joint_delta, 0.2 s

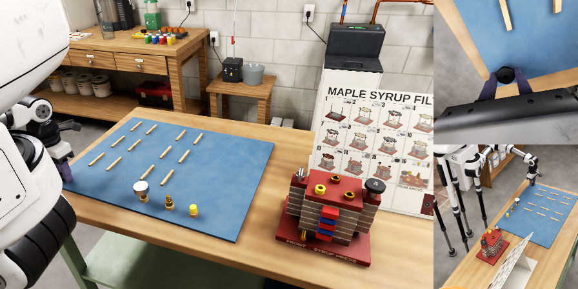R joints -102 96 101 108 88 78 0, 549 368 23, -1 1 -100, -8 -100 -1, 37. Torso joints 653. Base. Camera 130 -317 567, 76 32 -57, 37 -93 -3

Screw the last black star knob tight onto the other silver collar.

R496511483504486513501487 B500500500
